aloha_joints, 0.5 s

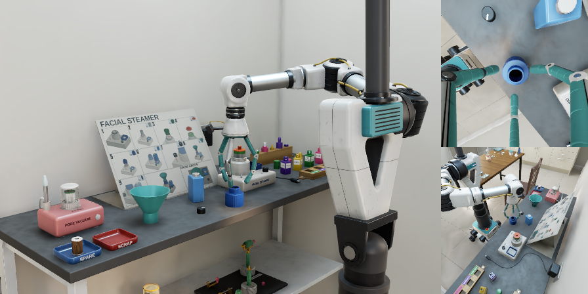R joints 107 32 -102 95 -80 84 -59, 521 -58 82, 0 0 -100, 50 -87 0, 63, tips 0 -38 200, 33 19 199, -33 19 199. Torso joints 302. Camera -630 1039 533, 73 -65 -21, -67 -74 0
[1.868, 0.567, -1.787, 1.666, -1.398, 1.459, -1.022, 0.36, 0.000, -0.038, 0.200, 0.033, 0.019, 0.199, -0.033, 0.019, 0.199, 0.302]

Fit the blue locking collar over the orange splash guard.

[1.840, 0.563, -1.809, 1.666, -1.424, 1.424, -1.019, 0.26, 0.000, -0.028, 0.200, 0.026, 0.015, 0.199, -0.026, 0.015, 0.199, 0.301]
